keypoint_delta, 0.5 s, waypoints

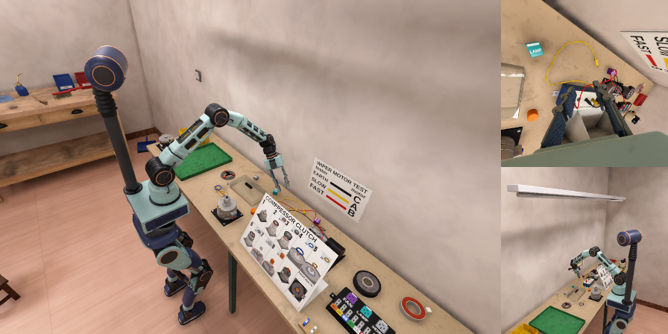R 231 900 1046, 40 82 -42, 87 -48 -10, 42. Base. Camera 1048, 3 59 81, 100 -5 0

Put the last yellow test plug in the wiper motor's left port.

R545559531516451428516478491 B500500500
